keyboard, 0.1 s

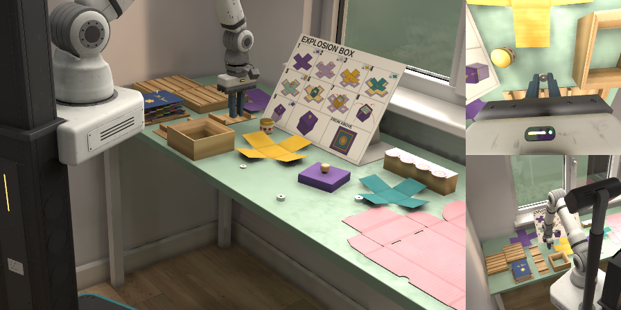R 28 676 1865, 0 100 1, -80 1 -60, 16. Base. Camera 713, 1 40 92, 100 -3 0

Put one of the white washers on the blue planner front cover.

> a16 r10 w8 x16
